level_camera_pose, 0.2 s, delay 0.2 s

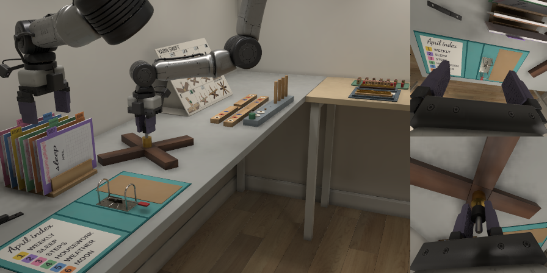R -194 434 1393, 0 100 0, 90 0 -44, 23. L -371 280 1034, 0 100 0, 44 0 90, 94. Base. Camera 518, -1 32 95, 100 2 0
R452608598500600500590500456023 L407570508500600500544500590094 B500500500

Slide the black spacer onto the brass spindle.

R452613598500600500590500456000
